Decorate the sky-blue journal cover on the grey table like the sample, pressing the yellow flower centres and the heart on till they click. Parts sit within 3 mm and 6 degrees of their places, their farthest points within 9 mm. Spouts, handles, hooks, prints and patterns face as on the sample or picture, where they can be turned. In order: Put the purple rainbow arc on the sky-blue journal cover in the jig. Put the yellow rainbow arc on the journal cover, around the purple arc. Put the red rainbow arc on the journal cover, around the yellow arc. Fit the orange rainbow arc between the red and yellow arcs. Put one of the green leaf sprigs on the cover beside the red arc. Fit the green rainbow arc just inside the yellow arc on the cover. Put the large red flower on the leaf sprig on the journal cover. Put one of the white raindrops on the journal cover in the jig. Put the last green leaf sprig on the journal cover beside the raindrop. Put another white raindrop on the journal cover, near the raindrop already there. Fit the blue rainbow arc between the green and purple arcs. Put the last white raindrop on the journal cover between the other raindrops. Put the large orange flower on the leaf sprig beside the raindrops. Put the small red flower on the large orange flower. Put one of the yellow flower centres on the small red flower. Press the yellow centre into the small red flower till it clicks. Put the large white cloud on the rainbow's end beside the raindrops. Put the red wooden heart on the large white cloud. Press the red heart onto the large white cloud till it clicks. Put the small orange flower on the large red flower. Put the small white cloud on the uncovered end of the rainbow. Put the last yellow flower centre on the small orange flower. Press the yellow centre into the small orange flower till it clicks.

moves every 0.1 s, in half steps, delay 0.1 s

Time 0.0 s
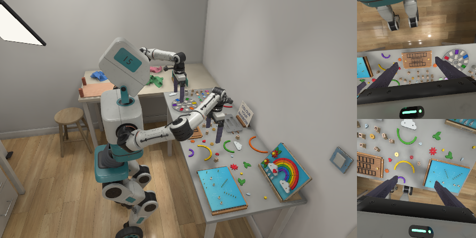C536 R551707502500600500528500404128e504652444 L502692581500600500472500596128e444638626

hold
R500494500 L500494500
R500482500e500482500 L500480500e500482500
R500468500e500466500 L500468500e500466500
R500464500e501462498 L500466500e499462502
R500476500e501474498 L500476500e499474502
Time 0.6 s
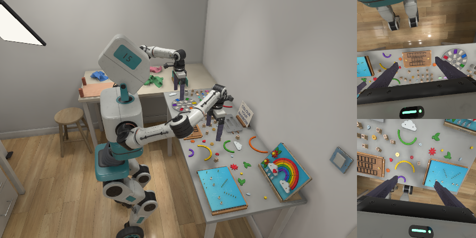C536 R551702502500600500528500404128e504648444 L502687581500600500472500596128e444634626

hold
hold
hold
hold
hold
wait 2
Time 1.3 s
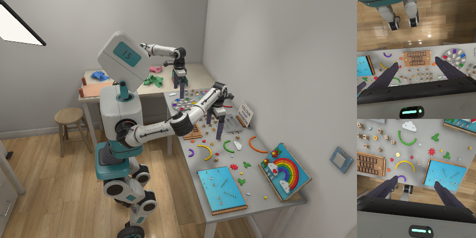C536 R551700502500600500528500404128e504645444 L502685581500600500472500596128e444631626

Le505508504
Le515522511
Le524534516
Le526540517
R500500500 Le526540512
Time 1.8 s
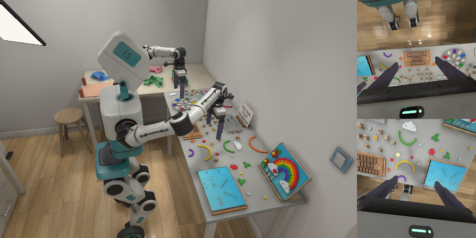C536 R551700502500600500528500404128e504644444 L502684581500600500472500596128e447635628

Le527540508
R497500495500502500500 L501502498500498500460e524532505
R493502487500504500500 L502508492500496500460
R484506470500510500500 L507522477500488500460
R470512442500518500500 L517542457500476500500
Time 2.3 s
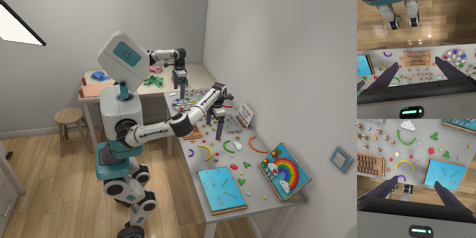C536 R550700500500600500526500403128e504644443 L503686579500600500469500595128e453644630

R461514423500526500500 L525556441500468500460
R455516415500528500500 L528566429500462500460
R453518414499528502500e455518417 L529570425500458500460
R453518414499528502500 L529572425500458500460
R453516414499528502500 L529572427498458499460
